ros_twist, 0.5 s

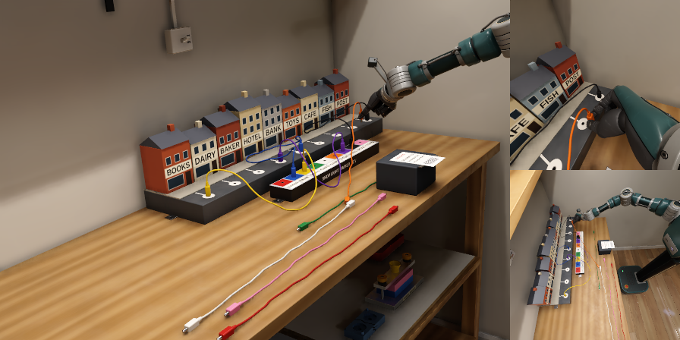R 759 -442 94, 69 15 -71, 21 -98 0, 0, tips 16 36 125, 16 57 127, 7 45 63, -11 43 56, -22 42 51. Base. Camera -160 1148 550, 62 -71 -32, -77 -64 -8

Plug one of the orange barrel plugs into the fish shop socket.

twist: {linear: {x: 0.000, y: 0.002, z: 0.001}, angular: {x: 0.00, y: 0.00, z: 0.00}}
gripper: {position: 0.000}
thumb: {thumb_x: 0.000, thumb_y: 0.000, thumb_z: 0.000}
index: {index_x: 0.000, index_y: 0.000, index_z: 0.000}
middle: {middle_x: 0.000, middle_y: 0.000, middle_z: 0.000}
ring: {ring_x: 0.000, ring_y: 0.000, ring_z: 0.000}
little: {little_x: 0.000, little_y: 0.000, little_z: 0.000}
cmd_vel: {linear: {x: 0.000, y: 0.000}, angular: {z: 0.000}}
